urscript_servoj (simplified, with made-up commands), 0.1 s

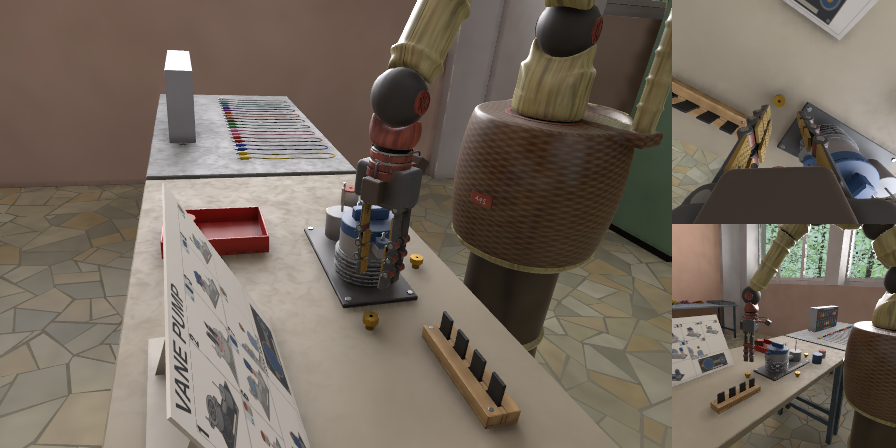R joints -13 32 37 80 0 31 -3, 621 136 113, 1 0 -100, 27 -96 1, 43. Torso joints 357. Base. Camera 1084 655 515, -53 -73 -43, -83 56 7
servoj([-0.2260, 0.5526, 0.6377, 1.3913, -0.0068, 0.5398, -0.0460])
rq_move(172)
set_torso([0.357])
set_base([0.000, 0.000, 0.0000])

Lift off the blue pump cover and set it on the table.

servoj([-0.1956, 0.4370, 0.6254, 1.4696, -0.0033, 0.5993, 0.0794])
set_base([0.000, 0.000, 0.0001])
